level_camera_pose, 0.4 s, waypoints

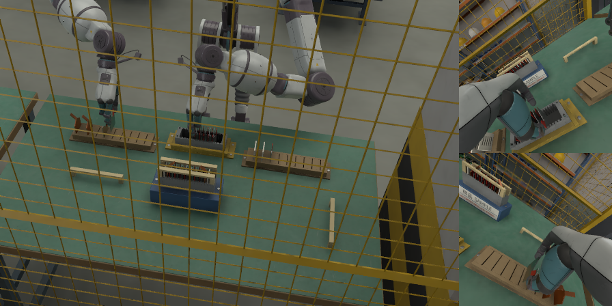R -343 1297 1438, 0 100 -1, -15 -1 -99, 29, tips 22 24 153, 22 91 155, 9 55 80. L -46 1316 1424, -1 100 0, 14 1 99, 32, tips 21 -23 153, 22 -94 155, 8 -56 80. Base. Camera 1420, 4 71 70, 100 -6 0
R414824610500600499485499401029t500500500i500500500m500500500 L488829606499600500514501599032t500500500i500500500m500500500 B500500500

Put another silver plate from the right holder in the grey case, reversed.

R418816609500600499500499400013t501506499i501494499m500499501 L495827604499600500514500599043t501508500i500492500m500501510
